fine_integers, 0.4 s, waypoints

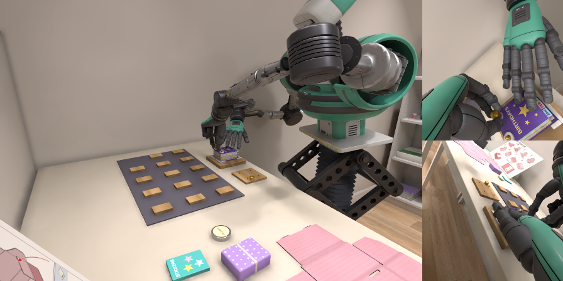R 338 -135 1, 10 27 -96, 32 90 29, 29, tips 55 104 74, 27 141 100, 4 154 102, -18 145 97, -40 124 84. L 440 -46 62, 1 -2 -100, -24 97 -2, 6, tips 15 -37 123, 23 -59 124, 6 -57 125, -10 -43 56, -22 -42 51. Base. Camera 578 820 362, -13 -94 -31, -99 14 -1
33783,-13478,106,5154,30140,4391,2872,5533,10369,7428,2666,14132,9983,427,15350,10182,-1764,14531,9697,-3991,12418,8394,44020,-4569,6162,-3838,31128,-309,594,1529,-3707,12338,2320,-5908,12429,564,-5695,12508,-1012,-4254,5584,-2187,-4171,5095,0,0,0

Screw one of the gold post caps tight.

33712,-13581,-620,5157,30407,3720,1333,5489,10376,7459,2654,14318,9709,539,13326,11841,-1736,14513,9657,-3992,12440,8392,44267,-4600,6155,7075,30714,-308,0,1563,-4764,11992,2229,-5503,12320,591,-5216,12285,-1016,-4243,5582,-2128,-4099,5123,40,20,-5
